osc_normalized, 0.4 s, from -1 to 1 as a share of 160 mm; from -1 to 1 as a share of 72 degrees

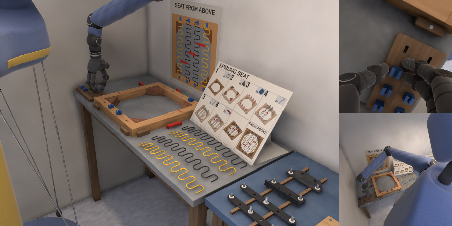R 603 78 38, 0 0 -100, -100 3 0, 24, tips 0 -24 177, 15 22 178, -15 22 178. Base. Camera -541 -1128 696, 75 49 -45, 55 -84 0

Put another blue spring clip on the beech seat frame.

[0.001, 0.000, 0.012, 0.000, 0.000, 0.000, 0.99, 0.000, 0.027, -0.012, 0.000, -0.015, -0.006, 0.000, -0.017, -0.011, 0.000, 0.000, 0.000]
